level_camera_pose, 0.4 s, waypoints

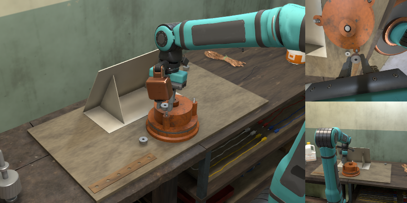R 41 694 1055, -8 98 -17, 91 1 -41, 27. Camera 841, 0 54 84, 100 0 0
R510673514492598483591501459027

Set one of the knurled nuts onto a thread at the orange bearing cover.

R512673514493598483592500461001
